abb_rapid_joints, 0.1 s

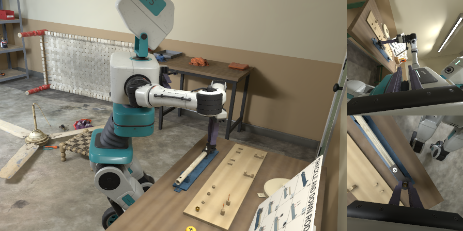R joints 102 47 -102 118 -84 83 -120, 393 -182 72, 0 1 -100, -17 99 0, 21. L joints -23 33 36 140 -45 82 -145, 232 149 240, 5 -100 0, -1 0 100, 24. Torso joints 296. Base. Camera -31 -1369 701, 18 91 -38, 98 -17 6
T_ROB_R: MoveAbsJ [102.1,47.5,-102.1,118.4,-84.4,83.1,-120.0], vmax, fine, tool0;
T_ROB_R: g_MoveTo 21.3;
T_ROB_L: MoveAbsJ [-23.4,32.9,36.1,139.5,-44.9,82.3,-145.4], vmax, fine, tool0;
T_ROB_L: g_MoveTo 23.6;
Set_torso [296.1];
Set_base [0.0,0.0,0.0];

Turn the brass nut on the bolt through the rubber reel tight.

T_ROB_R: MoveAbsJ [101.6,47.2,-101.5,118.4,-84.8,83.7,-130.3], vmax, fine, tool0;
T_ROB_R: g_MoveTo 0.3;
Set_base [-0.1,0.0,0.0];
